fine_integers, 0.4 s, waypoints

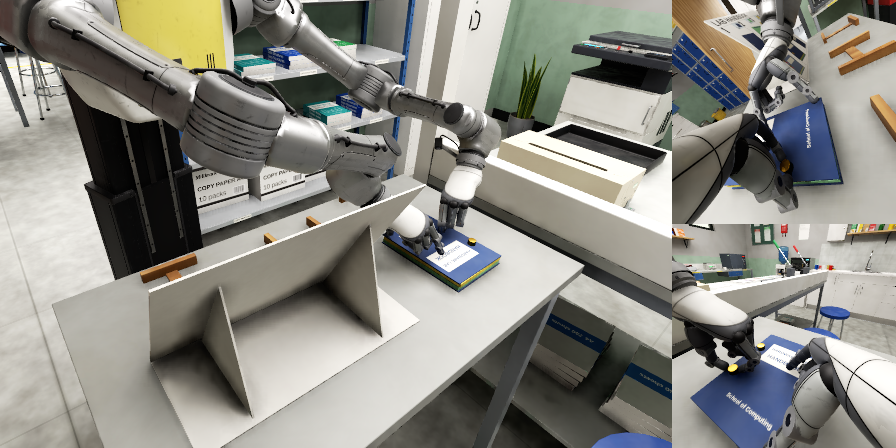R 566 208 38, -1 53 -85, 100 -3 -3, 73, tips 9 -11 132, 16 110 135, 7 47 81, -11 43 72. L 594 311 26, 0 -2 -100, -18 98 -2, 10, tips 17 -32 121, 19 -68 123, 7 -47 76, -11 -43 67. Base. Camera 832 -529 565, -46 70 -55, 82 57 4
56632,20753,3769,-19311,-18657,-5256,7310,871,-1075,13221,1638,10985,13459,652,4723,8062,-1089,4336,7152,59399,31050,2631,2790,-31232,335,973,1663,-3156,12135,1918,-6810,12267,728,-4688,7587,-1069,-4334,6749,0,0,0

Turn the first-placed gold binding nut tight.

56391,20717,2561,-19266,-18698,-5178,5781,939,-604,13365,1361,9713,13673,629,4693,8110,-1027,4309,7133,59279,31059,2655,16645,-26824,464,703,1764,-3574,12252,1849,-6602,12384,628,-4684,8023,-1069,-4330,7184,-4,-1,1
